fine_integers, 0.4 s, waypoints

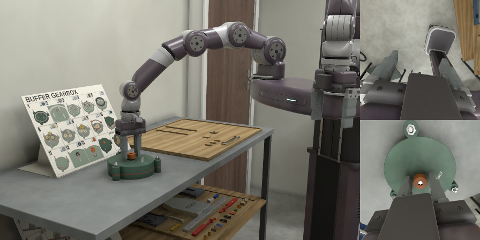R 592 -229 67, 0 0 -100, -98 -17 0, 40. L 248 341 274, 0 0 -100, 0 -100 0, 94. Base. Camera 1041 1134 483, -41 -89 -20, -91 42 1
59196,-22903,6655,24059,-20171,-6,4019,24800,34098,27386,31416,-3,-17,9400,0,0,0

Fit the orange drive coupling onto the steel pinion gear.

59202,-22862,7864,24034,-20174,-5,4018,24714,34132,27381,31419,-4,0,9400,-52,-37,0
